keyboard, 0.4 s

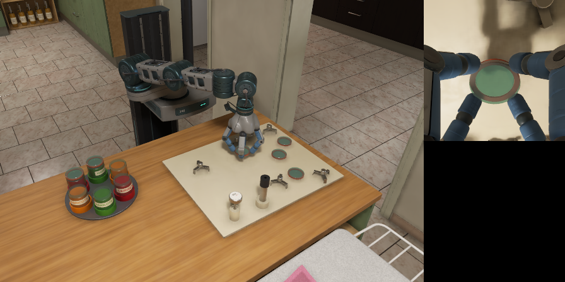R 117 787 1049, 1 100 0, 99 -1 -16, 52, tips 0 -34 156, 35 0 156, 0 36 157, -36 0 157. Base. Camera 847, 0 58 81, 100 0 0

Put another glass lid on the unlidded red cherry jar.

> a87 r18 s41 x15
